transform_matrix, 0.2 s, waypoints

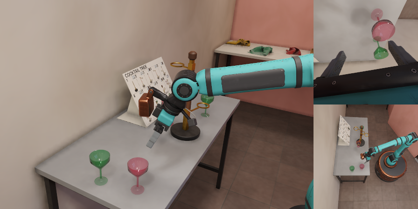R 515 364 204, 34 26 -90, -61 79 -1, 100. Camera -118 902 707, 69 -59 -42, -64 -77 4
matrix: -0.712 -0.612 0.344 0.515 -0.555 0.791 0.259 0.364 -0.430 -0.006 -0.903 0.204; gripper: 0.100

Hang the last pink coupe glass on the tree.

matrix: -0.677 -0.669 0.308 0.496 -0.612 0.743 0.271 0.409 -0.410 -0.005 -0.912 0.181
